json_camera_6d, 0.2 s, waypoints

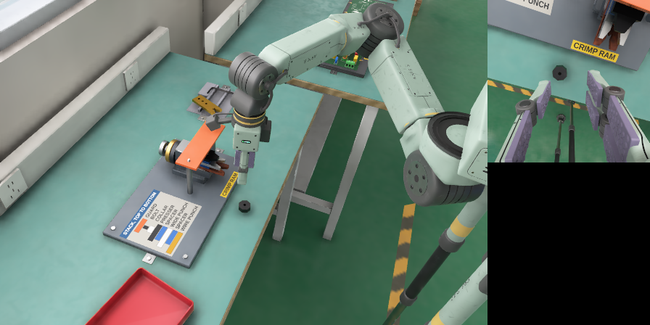R -1 14 948, -7 70 71, 8 -70 71, 43. Base. Camera 806, 6 -70 -71
{"arm": {"position": [-0.001, 0.014, 0.948], "rotation": [-0.994, -0.111, 0.008, 0.084, -0.702, 0.707], "gripper": 0.043}, "base": [0.000, 0.000, 0.000]}

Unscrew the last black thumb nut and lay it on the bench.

{"arm": {"position": [-0.013, -0.018, 0.951], "rotation": [-0.846, -0.418, 0.331, 0.529, -0.581, 0.618], "gripper": 0.044}, "base": [0.000, 0.000, 0.000]}
